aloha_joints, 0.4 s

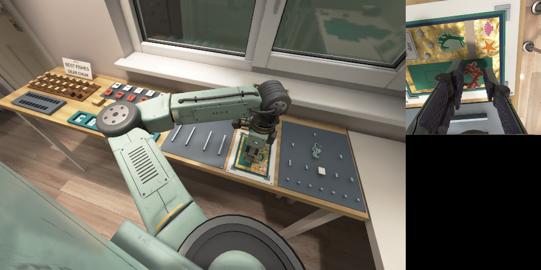R joints -70 90 82 129 -95 -95 29, 594 38 43, 0 0 -100, -100 -3 0, 28. Torso joints 578. Base. Camera 224 36 549, 56 30 -77, 46 -89 0
[-1.229, 1.578, 1.437, 2.255, -1.661, -1.666, 0.506, 0.24, 0.578, 0.000, 0.000, 0.000]

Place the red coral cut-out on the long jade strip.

[-1.250, 1.552, 1.479, 2.270, -1.619, -1.654, 0.514, 0.22, 0.578, 0.000, 0.000, 0.000]
